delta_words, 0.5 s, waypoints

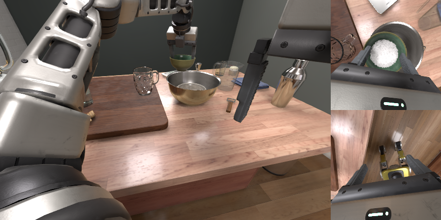R 144 99 103, 0 100 0, 72 0 -70, 110. L 78 136 631, 13 90 42, 95 0 -31, 81. Camera 360, 0 56 83, 100 0 0

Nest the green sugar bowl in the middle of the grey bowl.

R right 0 L right 54 down 49 near 3 cw 9 open 2
